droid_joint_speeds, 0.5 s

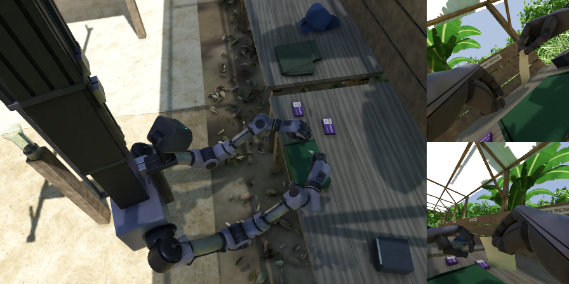R joints 49 -5 77 63 -48 -22, 756 -35 194, 42 81 -41, 61 8 79, 0, tips 15 43 123, 21 54 125, 5 54 125, -12 43 56, -28 40 51. L joints 52 -2 69 52 -51 -44, 793 96 138, 58 -48 -66, -50 42 -75, 6, tips 15 -37 123, 21 -57 125, 5 -60 125, -12 -60 121, -31 -61 109. Torso joints 261. Base. Camera 207 -599 1346, 12 58 -81, 93 -34 -11

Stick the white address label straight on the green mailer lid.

[0.01, 0.00, -0.01, 0.01, 0.00, 0.00, 0.99, 0.000, 0.000, 0.000, 0.000, 0.000, 0.000, 0.000, 0.000, 0.000, 0.000, 0.000, 0.000, 0.000, 0.000, 0.000, 0.00, 0.00, 0.00, 0.00, 0.00, 0.00, 0.89, -0.003, 0.016, 0.006, 0.000, -0.011, 0.003, 0.000, -0.001, 0.002, 0.000, 0.000, 0.000, 0.000, 0.000, 0.000, 0.000, 0.000, 0.000, 0.000]
